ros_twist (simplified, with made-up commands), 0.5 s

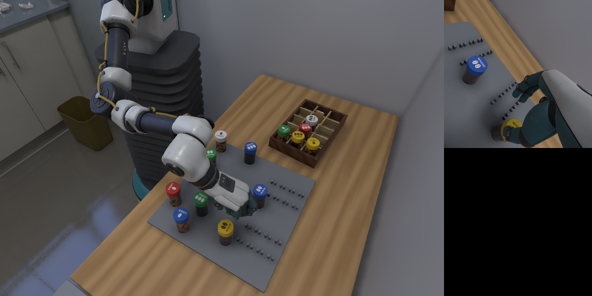R 490 -599 126, 0 1 -100, 99 12 0, 48, tips 15 15 125, 24 79 125, 6 78 125, -10 40 66, -22 39 59. Base. Camera 576 -980 757, -20 66 -72, 96 28 0

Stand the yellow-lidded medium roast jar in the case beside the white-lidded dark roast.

twist: {linear: {x: -0.018, y: -0.051, z: -0.013}, angular: {x: -0.01, y: 0.00, z: -0.02}}
gripper: {position: 0.048}
thumb: {thumb_x: 0.000, thumb_y: 0.000, thumb_z: 0.000}
index: {index_x: 0.000, index_y: 0.000, index_z: 0.000}
middle: {middle_x: 0.000, middle_y: 0.000, middle_z: 0.000}
ring: {ring_x: 0.000, ring_y: 0.000, ring_z: 0.000}
little: {little_x: 0.000, little_y: 0.000, little_z: 0.000}
cmd_vel: {linear: {x: 0.000, y: 0.000}, angular: {z: 0.000}}
